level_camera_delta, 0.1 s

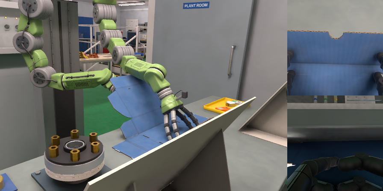R 1 338 917, 67 46 -58, 65 0 76, 0, tips 0 0 146, 18 11 108, -18 11 108, -18 -11 108. L 177 363 805, 48 77 -41, -65 0 -76, 126, tips 18 74 147, 18 -74 147, -18 -76 146, -18 76 146. Base. Camera 1269, 1 27 96, 100 -5 0

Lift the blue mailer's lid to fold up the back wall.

R525503479500499501500t500500500i500500500m500500500r500500501 L498526504501500502500t500500500i500500500m500528508r500486505 B500500500
